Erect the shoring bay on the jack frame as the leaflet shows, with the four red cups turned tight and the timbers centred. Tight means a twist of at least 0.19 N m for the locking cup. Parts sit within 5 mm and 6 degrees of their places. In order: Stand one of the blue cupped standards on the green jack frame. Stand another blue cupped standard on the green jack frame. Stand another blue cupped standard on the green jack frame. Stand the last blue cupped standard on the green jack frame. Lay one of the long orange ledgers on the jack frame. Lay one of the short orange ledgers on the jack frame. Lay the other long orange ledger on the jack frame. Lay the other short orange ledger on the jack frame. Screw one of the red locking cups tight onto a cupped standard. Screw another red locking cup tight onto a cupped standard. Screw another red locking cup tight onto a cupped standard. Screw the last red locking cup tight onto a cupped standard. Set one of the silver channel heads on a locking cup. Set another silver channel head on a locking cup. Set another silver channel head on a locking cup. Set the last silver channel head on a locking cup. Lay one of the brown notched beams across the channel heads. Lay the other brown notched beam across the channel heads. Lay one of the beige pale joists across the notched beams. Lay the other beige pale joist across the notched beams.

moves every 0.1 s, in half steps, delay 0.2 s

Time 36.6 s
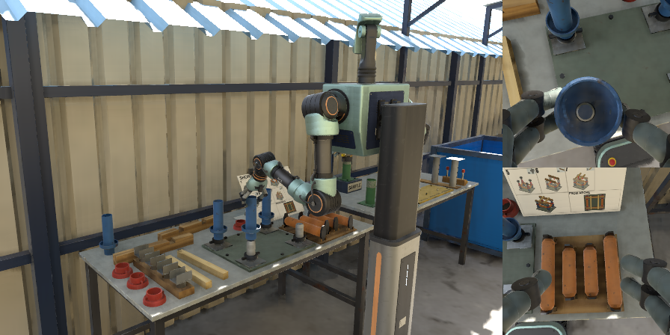C513 R603606794466586539575500566062t500460645i512539647m488539647e695571739 L499640686478586546591501541039t500530645i512475646m488474646e562612601

L501506496
L504508495
L503508497
L501510496
L501512496
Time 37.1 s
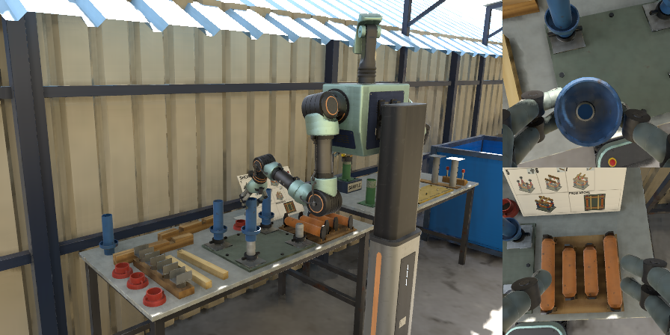C513 R603606794466586539575500566062t500460645i512539647m488539647e695571739 L500642686478586546591501541039t500530645i512475646m488474646e563612601

hold
L501496496
hold
hold
L503514497
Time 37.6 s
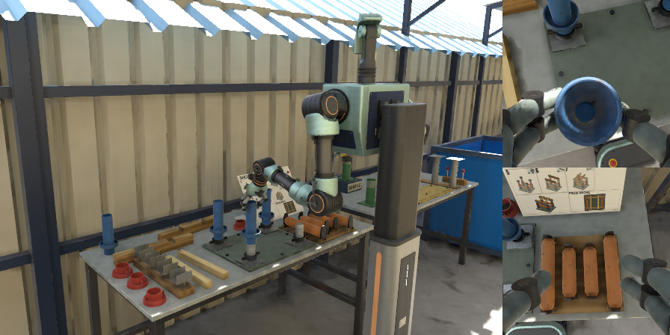C513 R603606794466586539575500566062t500460645i512539647m488539647e695571739 L499645686478586546591501541039t500530645i512475646m488474646e563612600

L501536496
L501548496
L501548498t500478493i500518494m500519494
L501536496t500492499i500506499m500507499
L501522496t500501500i500499500m500499500
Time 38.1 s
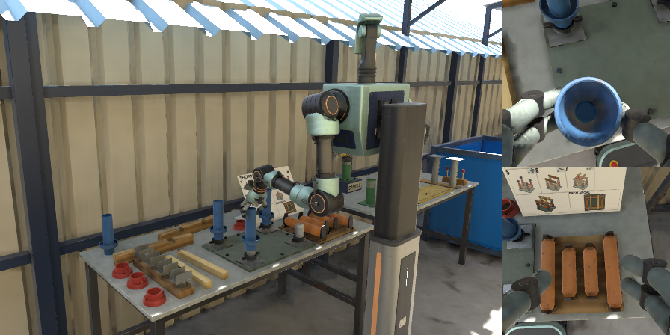C513 R603606794466586539575500566062t500460645i512539647m488539647e695571739 L499654686478586546591501541039t500530645i512475646m488474646e564612599

L501506496t500502500i500498500m500498500
Lt500503500i500497500m500497500
Li500497500m500497500
hold
Lt500500499
